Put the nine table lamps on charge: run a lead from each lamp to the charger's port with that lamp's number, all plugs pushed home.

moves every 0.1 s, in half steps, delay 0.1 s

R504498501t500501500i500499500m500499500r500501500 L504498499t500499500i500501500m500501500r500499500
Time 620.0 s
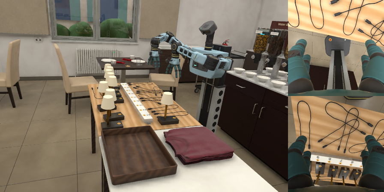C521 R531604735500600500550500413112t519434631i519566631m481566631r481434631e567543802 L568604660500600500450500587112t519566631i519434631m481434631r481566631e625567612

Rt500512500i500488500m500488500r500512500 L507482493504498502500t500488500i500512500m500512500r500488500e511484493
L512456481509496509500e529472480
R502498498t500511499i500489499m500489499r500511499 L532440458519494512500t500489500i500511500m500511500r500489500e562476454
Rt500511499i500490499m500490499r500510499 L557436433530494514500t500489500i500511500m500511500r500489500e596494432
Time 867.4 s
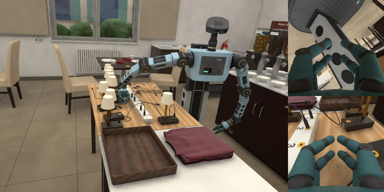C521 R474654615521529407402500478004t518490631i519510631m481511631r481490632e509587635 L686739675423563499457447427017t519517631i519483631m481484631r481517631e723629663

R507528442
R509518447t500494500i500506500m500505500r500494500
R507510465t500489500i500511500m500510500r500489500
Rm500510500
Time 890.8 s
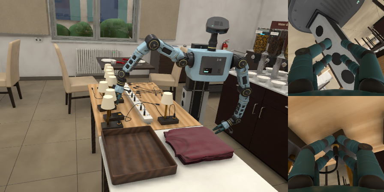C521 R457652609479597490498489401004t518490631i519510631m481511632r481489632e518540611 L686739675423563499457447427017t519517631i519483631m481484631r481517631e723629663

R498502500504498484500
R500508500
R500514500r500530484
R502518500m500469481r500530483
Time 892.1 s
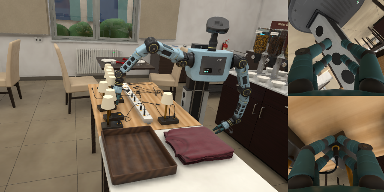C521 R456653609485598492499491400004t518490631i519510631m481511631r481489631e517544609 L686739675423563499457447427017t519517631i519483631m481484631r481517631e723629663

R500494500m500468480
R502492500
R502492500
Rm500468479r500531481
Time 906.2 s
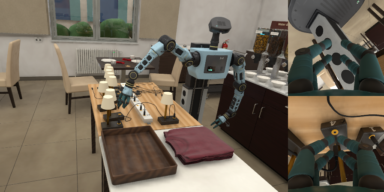C521 R472643572468592479532489406004t518490631i519510631m481511632r481488632e541538601 L689739701424563485471447420017t519517631i519483631m481484631r481517631e727629695

Rm500483493
hold
R504502502r500520490
R515520506504500501500
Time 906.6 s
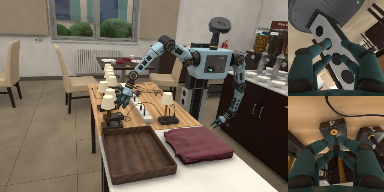C521 R472643572468592478532489406004t518490631i519510631m481511632r481488632e541538601 L689739701424563485471447420017t519517631i519483631m481484631r481517631e727629695

R525538507508500501500m500482492
R523540507
R514532504506500503500r500521490
R508520503
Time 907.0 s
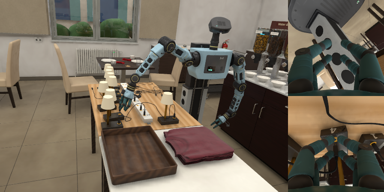C521 R475649573468593482532493406004t518490631i519510631m481512632r481488632e541540600 L689739701424563485471447420017t519517631i519483631m481484631r481517631e727629695

R504514502m500481491
R502512502r500521489
R502510502r500522489
Rm500480491
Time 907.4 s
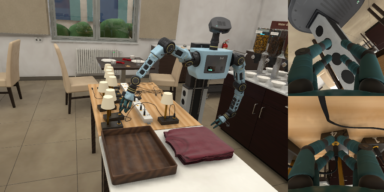C521 R475651573467593482532493406004t518490631i519510631m481512632r481489631e541542599 L689739701424563485471447420017t519517631i519483631m481484631r481517631e727629695

R502502500
Rm500480490
hold
Rm500479490r500523488
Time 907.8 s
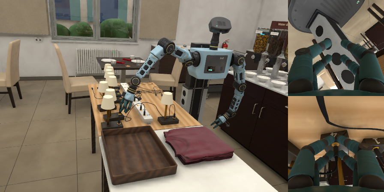C521 R476651573467593482532493406004t518490631i519510631m481511632r481489631e541542599 L689739701424563485471447420017t519517631i519483631m481484631r481517631e727629695

hold
R500500500501500496500
R496498499506498483500
R494498499514498472500m500479489
R496502499514498474500m500478489r500524488
R498506500
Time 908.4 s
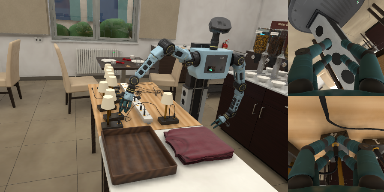C521 R475651573473595484533493406004t518490631i519510631m481511632r481489631e541544598 L689739701424563485471447421017t519517631i519483631m481484631r481517631e727629695

R500512502
R502516502r500524487
R502520502m500478489r500525487
R502520502
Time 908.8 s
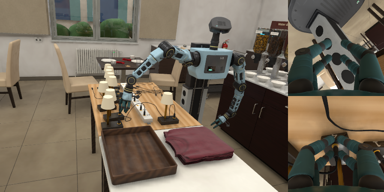C521 R475652572480597488533495406004t518490631i519510631m481511631r481489631e541548596 L689739701424563485471447421017t519517631i519483631m481484631r481517631e727629695

R498520500m500477488
hold
R496512499
R498506500500500498500m500485492r500518490
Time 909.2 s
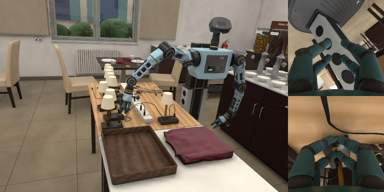C521 R476654573480597488533495406004t518490631i519510631m481506629r481495629e540549596 L689739701424563485471447421017t519517631i519483631m481484631r481517631e727629695

Rm500498499r500507497
R496504498m500503501r500498501
R496496498m500504501r500495502
R496490498m500503501r500494502
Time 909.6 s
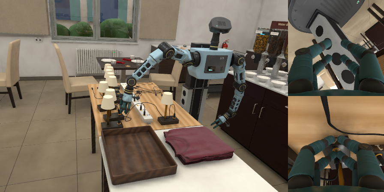C521 R476654573481597488532495406004t518490631i519510631m481509630r481494629e540549596 L689739701424563485471447421017t519517631i519483631m481484631r481517631e727629695

R496488499m500502501r500494502
R496486499
hold
Rm500499500r500500501
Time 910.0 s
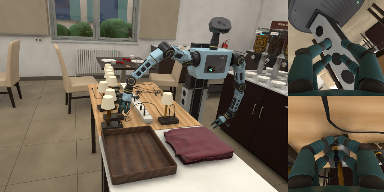C521 R475653573481597488533495406004t518490631i519510631m481511631r481488631e541548596 L689739701424563485471447420017t519517631i519483631m481484631r481517631e727629695

Rr500501500
Rm500499500r500502500
hold
hold
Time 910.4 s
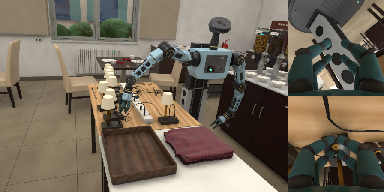C521 R475652572481597488533495406004t518490631i519510631m481510631r481489632e541548596 L689739701424563485471447420017t519517631i519483631m481484631r481517631e727629695

hold
hold
hold
hold
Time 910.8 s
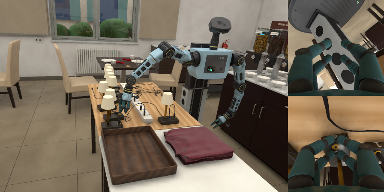C521 R475652572481597488533495406004t518490631i519510631m481510631r481490631e541548596 L689739701424563485471447420017t519517631i519483631m481484631r481517631e727629695

hold
R502496502
R502482502
R502468500
R496460499
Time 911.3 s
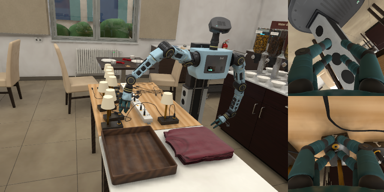C521 R475651572481597488533495406004t518490631i519510631m481510631r481490631e541548596 L689739701424563485471447420017t519517631i519483631m481484631r481517631e727629695

R490458499
R484462498
R484466498
R488476498
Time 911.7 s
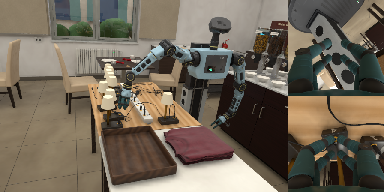C521 R473644572481597488533495406004t518490631i519510631m481510631r481490631e542545596 L689739701424563485471447420017t519517631i519483631m481484631r481517631e727629695

hold
hold
hold
hold
Rt500494500i500506500m500506500r500494500
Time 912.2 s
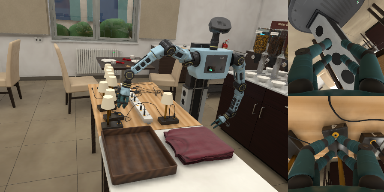C521 R472643572481597488533495406004t518490631i519510631m481510631r481490631e542545596 L689739701424563485471447420017t519517631i519483631m481484631r481517631e727629695

Rt500489500i500511500m500511500r500489500
hold
hold
hold
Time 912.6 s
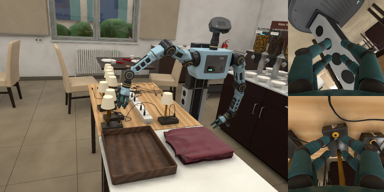C521 R472643572481597488533495406024t518480631i519520631m481520631r481480631e542545596 L689739701424563485471447420017t519517631i519483631m481484631r481517631e727629695

hold
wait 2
R513500524500508498500t500495500i500505500m500505500r500495500
R526502546502518496500
R534500563505528491500
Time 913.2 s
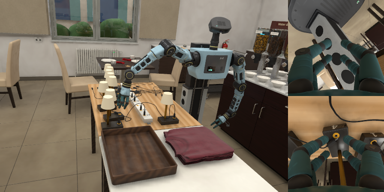C521 R473643574481598489529495405032t518476631i519524631m481524631r481476632e543543596 L689739701424563485471447420017t519517631i519483631m481484631r481517631e727629695

R536498565506536487500
R529494556507542481500
R523492543505544476500
R514490532505544474500
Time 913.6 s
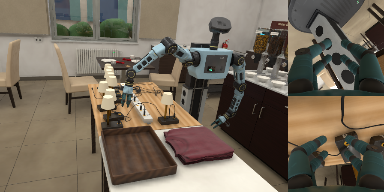C521 R478643583487599494512496401035t518474631i519526631m481526631r481474632e544541596 L689739701424563485471447420017t519517631i519483631m481484631r481517631e727629695

R511490522504544472500
R506490515502544472500
R505488509498544471500
R503490504496542471500
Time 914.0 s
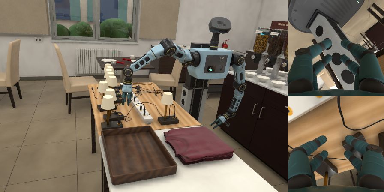C521 R480641586502600497484497401035t518474631i519526631m481526631r481474632e542544596 L689739701424563485471447420017t519517631i519483631m481484631r481517631e727629695

R502492502495542473500
R502494500493542473500
R500496500491542473500
R500496498489542474500
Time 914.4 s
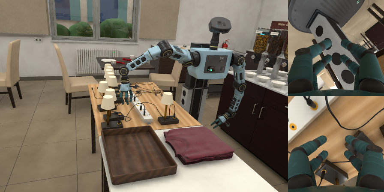C521 R480640586514599492464498407035t518474631i519526631m481526631r481474632e539547599 L689739701424563485471447420017t519517631i519483631m481484631r481517631e727629695

R498498498487544474500
R498498498485544476500
R496500498485544478500
R494500499484544480500
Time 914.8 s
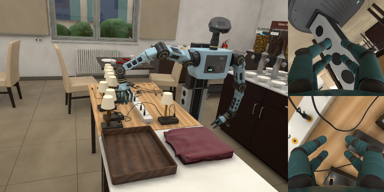C521 R480640585526594479440499420035t518474631i519526631m481526631r481474632e533552604 L689739701424563485471447420017t519517631i519483631m481484631r481517631e727629695

R490502499484544482500
R488502498482544482500
R486502498480546483500
R486502500480546485500
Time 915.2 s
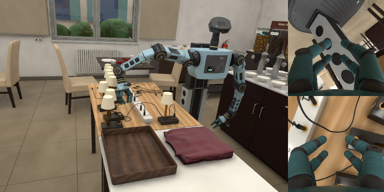C521 R478640584529589464422500437035t518474631i519526631m481526631r481474632e529555608 L689739701424563485471447420017t519517631i519483631m481484631r481517631e727629695

R484502498478544485500
R484502498476544487500
R482504496474542486500
R483504494471542488500
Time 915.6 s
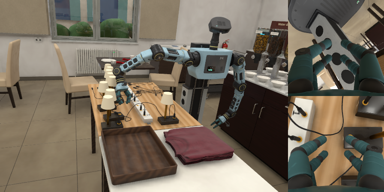C521 R475641583525581447409500458035t518474631i519526631m481526631r481474632e527556612 L689739701424563485471447420017t519517631i519483631m481484631r481517631e727629695

R483504492469540488500
R482504486467538490500
R481504477465536491500
R476504471465532493500
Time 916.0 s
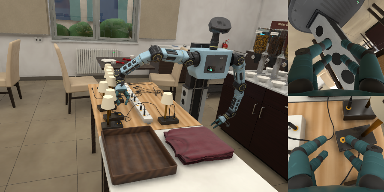C521 R472641581516569430403500478035t518474631i519526631m481526631r481474632e525559615 L689739701424563485471447420017t519517631i519483631m481484631r481517631e727629695

R470504464468530496500
R467502457474526497500
R467498455480520499500
R476496467486514500500
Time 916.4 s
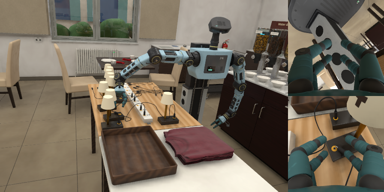C521 R466642574507557418400500492035t518474631i519526631m481526631r481474632e524564618 L689739701424563485471447420017t519517631i519483631m481484631r481517631e727629695

hold
hold
hold
hold
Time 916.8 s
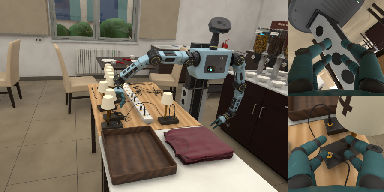C521 R465642572504554416400500496035t518474631i519526631m481526631r481474632e523565618 L689739701424563485471447420017t519517631i519483631m481484631r481517631e727629695

R502522498
R501542496
R501548496
R500540498
R502528500
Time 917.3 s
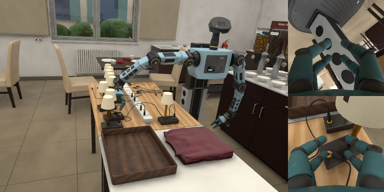C521 R464647571504554416400500495035t518474631i519526631m481526631r481474632e523571620 L689739701424563485471447420017t519517631i519483631m481484631r481517631e727629695

R502520500
hold
hold
hold
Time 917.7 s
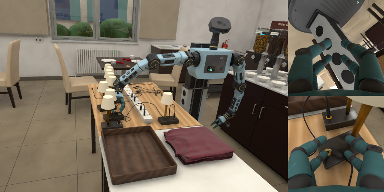C521 R464651571504554416400500495035t518474631i519526631m481526631r481474632e522573621 L689739701424563485471447421017t519517631i519483631m481484631r481517631e727629695

Rt500501500m500499500r500502500
Rt500503500i500494499m500494499r500507499
Ri500497500m500497500r500503500
Rt500503500i500495499m500495499r500506499
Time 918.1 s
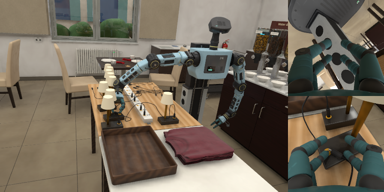C521 R464651571504554416400500496030t518476631i519523631m481523631r481478631e522573621 L689739701424563485471447420017t519517631i519483631m481484631r481517631e727629695

R502498500500502500500t501500500i500501500m500499500r500501500
R502498500500514500500t500503499i500495499m500494498r500505498
R504498501498528500500t500501500i500500501m500500501r500498500
R506498501498540502500r500498500
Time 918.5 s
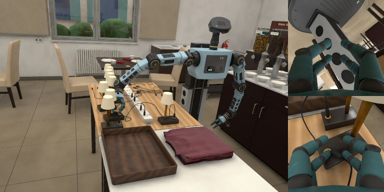C521 R464651571499554416400500501025t519479630i519520630m481520630r481481630e523571620 L689739701424563485471447421017t519517631i519483631m481484631r481517631e727629695

R508498501498546502500t500499501m500502501
R508498501498548502500i500501500
R506498501498550500500
R506498501498550500500
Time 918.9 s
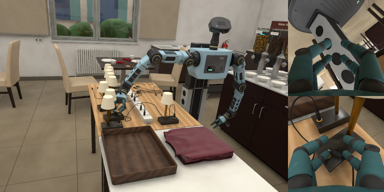C521 R464651571480553417403499524028t519478631i519522631m481522631r481478631e524563617 L689739701424563485471447420017t519517631i519483631m481484631r481517631e727629695

R506500501498550500500
R508498501498548502500
R508500501498548502500
R508500501498548502500
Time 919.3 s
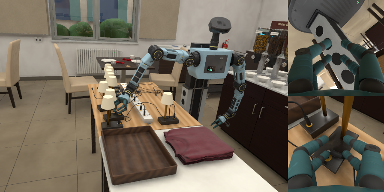C521 R464651571455551427414499552028t519478631i519522631m481522631r481478631e526555615 L689739701424563485471447420017t519517631i519483631m481484631r481517631e727629695

R508500499498550500500
R508500499498550500500
R508500499498550502500
R508500499498548502500m500499499
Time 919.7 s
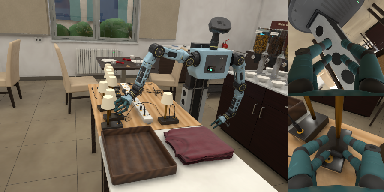C521 R465650571437549440431500573028t519478631i519522631m481523631r481478631e527552614 L689739701424563485471447421017t519517631i519483631m481484631r481517631e727629695

R508502499500546502500
R506502501500534500500m500498499
Rm500497499
R502500500
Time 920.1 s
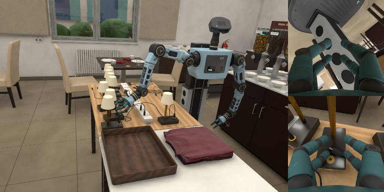C521 R466651572426549454447500585028t519478631i519522631m481524631r481478631e528552613 L689739701424563485471447421017t519517631i519483631m481484631r481517631e727629695

hold
Rm500496500
Rm500496500
Rm500496500
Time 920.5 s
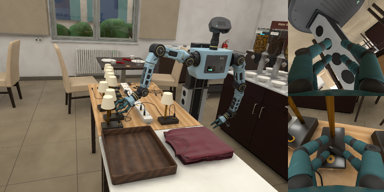C521 R466651572425549455449500586028t519478631i519522631m481523631r481478631e528552613 L689739701424563485471447421017t519517631i519483631m481484631r481517631e727629695

R500500498m500496500
hold
hold
Rm500496499
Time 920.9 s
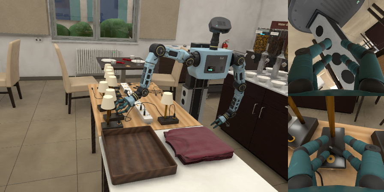C521 R466650572425549456449500586028t519478631i519522631m481523631r481478631e528552613 L689739701424563485471447421017t519517631i519483631m481484631r481517631e727629695

R500500500498496502500
R498498502498482504500
R498498504495468505500
R497496506493456507500
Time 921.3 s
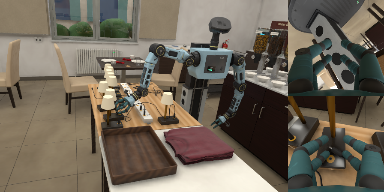C521 R466650572428548450443499582028t519478631i519522631m481521631r481478631e527552613 L689739701424563485471447420017t519517631i519483631m481484631r481517631e727629695

R497496508493450507500m500498500
R499496508491446507500m500499500
R501498510491446505500m500501500
R501498510491446505500m500503500
